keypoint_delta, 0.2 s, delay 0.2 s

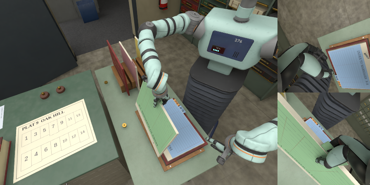R 33 616 399, -41 90 -16, 82 44 35, 5, tips 14 29 104, 18 46 105, 6 46 105. L 240 628 213, -49 62 62, -63 -74 25, 30, tips 12 -18 104, 17 -60 105, 3 -60 105. Base. Camera 1736, -7 78 62, 100 9 0

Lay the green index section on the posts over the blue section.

R525551492488490493478489488t503531484i498481490m498488494 L500500500500499501500499501t500500500i500500500m500500500 B500500500
